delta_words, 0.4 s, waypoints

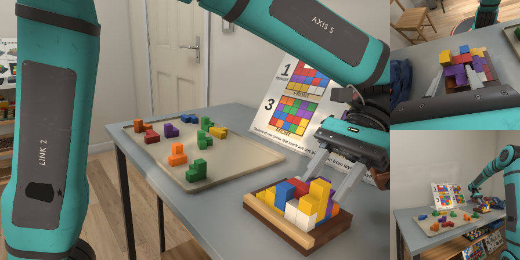R 215 246 375, -60 71 -37, -53 0 85, 49. Camera 321, 0 35 94, 100 0 0

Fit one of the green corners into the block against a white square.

R right 16 up 23 away 20 tipaway 0
